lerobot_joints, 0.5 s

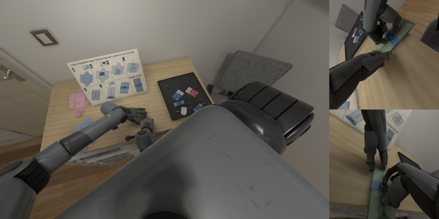R joints -14 12 -52 92 -45 -78 101, 362 -99 871, 5 -4 -100, 76 -65 7, 0, tips 17 35 108, 25 54 109, 6 45 65, -13 42 58. L joints 50 24 -86 80 60 -41 -43, 487 -41 877, 30 17 -94, 29 92 26, 47, tips 71 -87 87, 34 -146 93, 6 -156 97, -22 -148 92. Torso joints 880. Base. Camera 100 -38 1615, 36 -28 -89, -61 -79 0
{"right_j1.pos": -13.8, "right_j2.pos": 12.4, "right_j3.pos": -52.2, "right_j4.pos": 92.3, "right_j5.pos": -44.6, "right_j6.pos": -78.2, "right_j7.pos": 101.2, "right_grip.pos": 0, "right_thumb_x.pos": 16.9, "right_thumb_y.pos": 35.1, "right_thumb_z.pos": 107.6, "right_index_x.pos": 24.6, "right_index_y.pos": 54.2, "right_index_z.pos": 108.8, "right_middle_x.pos": 5.6, "right_middle_y.pos": 45.0, "right_middle_z.pos": 64.7, "right_ring_x.pos": -13.5, "right_ring_y.pos": 42.1, "right_ring_z.pos": 57.7, "left_j1.pos": 49.5, "left_j2.pos": 23.9, "left_j3.pos": -86.4, "left_j4.pos": 80.1, "left_j5.pos": 60.5, "left_j6.pos": -40.8, "left_j7.pos": -43.4, "left_grip.pos": 49, "left_thumb_x.pos": 70.9, "left_thumb_y.pos": -87.2, "left_thumb_z.pos": 86.6, "left_index_x.pos": 33.7, "left_index_y.pos": -145.8, "left_index_z.pos": 92.9, "left_middle_x.pos": 5.6, "left_middle_y.pos": -156.1, "left_middle_z.pos": 97.4, "left_ring_x.pos": -22.3, "left_ring_y.pos": -148.1, "left_ring_z.pos": 92.4, "t1.pos": 880.5, "forward.pos": 0.0, "left.pos": 0.0, "turn_left.pos": 0.0}

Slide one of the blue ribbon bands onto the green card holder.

{"right_j1.pos": -14.1, "right_j2.pos": 14.9, "right_j3.pos": -52.0, "right_j4.pos": 94.1, "right_j5.pos": -43.4, "right_j6.pos": -77.4, "right_j7.pos": 101.0, "right_grip.pos": 0, "right_thumb_x.pos": 21.4, "right_thumb_y.pos": 56.6, "right_thumb_z.pos": 94.7, "right_index_x.pos": 23.6, "right_index_y.pos": 34.2, "right_index_z.pos": 93.6, "right_middle_x.pos": 5.6, "right_middle_y.pos": 45.0, "right_middle_z.pos": 63.5, "right_ring_x.pos": -13.5, "right_ring_y.pos": 43.1, "right_ring_z.pos": 56.7, "left_j1.pos": 53.0, "left_j2.pos": 33.2, "left_j3.pos": -84.6, "left_j4.pos": 90.3, "left_j5.pos": 64.4, "left_j6.pos": -44.0, "left_j7.pos": -43.7, "left_grip.pos": 48, "left_thumb_x.pos": 70.8, "left_thumb_y.pos": -87.3, "left_thumb_z.pos": 86.6, "left_index_x.pos": 33.7, "left_index_y.pos": -144.8, "left_index_z.pos": 92.9, "left_middle_x.pos": 5.6, "left_middle_y.pos": -156.6, "left_middle_z.pos": 96.7, "left_ring_x.pos": -22.7, "left_ring_y.pos": -148.0, "left_ring_z.pos": 93.3, "t1.pos": 880.5, "forward.pos": 0.0, "left.pos": 0.0, "turn_left.pos": 0.0}
